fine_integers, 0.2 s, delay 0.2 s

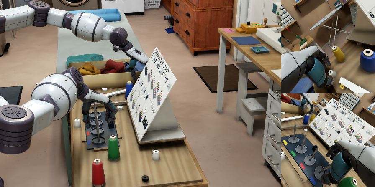R 619 -117 117, 1 1 -100, 94 35 1, 69, tips 22 12 153, 34 103 154, 9 101 154. L 879 418 79, 0 0 -100, -95 30 0, 39, tips 21 -28 153, 33 -88 155, 9 -88 154. Base. Camera 563 -1747 971, 13 90 -41, 99 -15 -2
61943,-11703,11678,17951,25752,192,6932,2187,1230,15313,3355,10304,15423,942,10099,15420,87862,41774,7868,-18604,25294,-62,3925,2085,-2816,15302,3332,-8810,15452,887,-8753,15446,0,0,0

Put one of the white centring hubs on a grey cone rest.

62945,-13126,18683,17972,25768,134,4226,2147,2768,15316,3355,8920,15413,942,9000,15413,87863,41750,7826,-18606,25292,-57,3930,2090,-2815,15298,3330,-8751,15442,889,-8748,15450,-5,-9,-1
